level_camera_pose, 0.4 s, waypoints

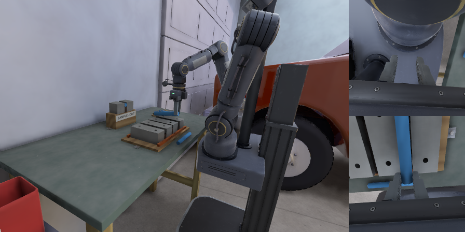R 31 229 894, 1 100 0, 44 0 90, 20. L 265 235 786, -6 99 -11, -89 0 45, 34. Base. Camera 1167, 2 27 96, 100 -7 0
R508557474501600500544500590020 L566559447494599489411500545034 B500500500

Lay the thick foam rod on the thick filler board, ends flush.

R508559474501600500544500590019
